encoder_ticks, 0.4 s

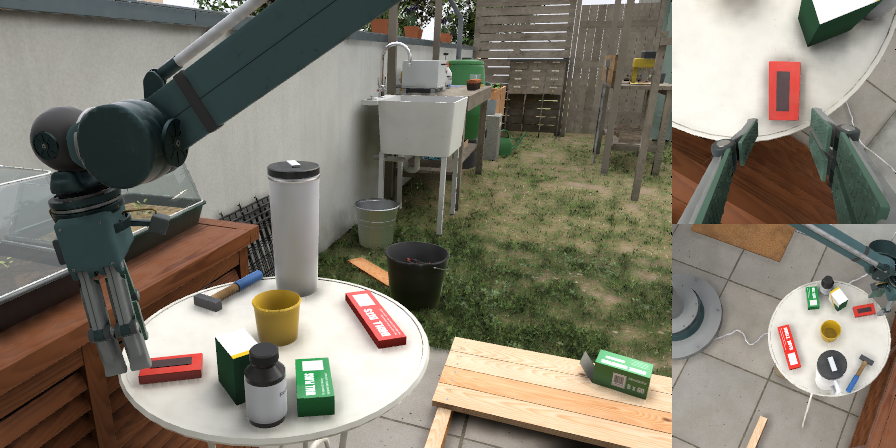R joints 80 73 122 -3 97 -23, 201 -1078 719, -7 12 -99, 84 54 0, 73. Torso joints 191. Camera 711 -543 1118, -88 -36 -31, -38 93 0
2960,2881,3438,2013,3155,1782,73,191

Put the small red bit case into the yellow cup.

2961,2896,3454,2013,3155,1781,42,191
